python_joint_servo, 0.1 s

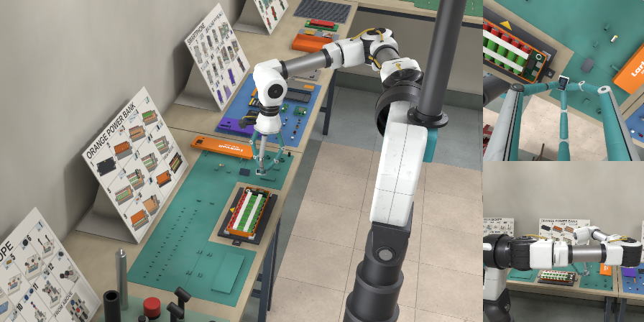R joints 69 78 -84 110 -100 78 -58, 404 -364 59, 0 0 -100, 1 -100 0, 12, tips 0 -16 198, 8 8 197, -9 7 197. Torso joints 404. Base. Camera 65 1356 1227, 20 -81 -55, -96 -27 6
arm.servo_j([1.211, 1.364, -1.462, 1.917, -1.742, 1.355, -1.016])
arm.gripper.move(0.012)
arm.move_thumb(0.000, -0.016, 0.198)
arm.move_index(0.008, 0.008, 0.197)
arm.move_middle(-0.009, 0.007, 0.197)
torso.move(0.404)
base.move(0.000, 0.000, 0.000)

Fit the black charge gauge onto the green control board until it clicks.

arm.servo_j([1.212, 1.248, -1.455, 1.965, -1.773, 1.401, -0.813])
arm.gripper.move(0.000)
arm.move_thumb(0.000, -0.009, 0.196)
arm.move_index(0.003, 0.002, 0.195)
arm.move_middle(-0.004, 0.002, 0.195)
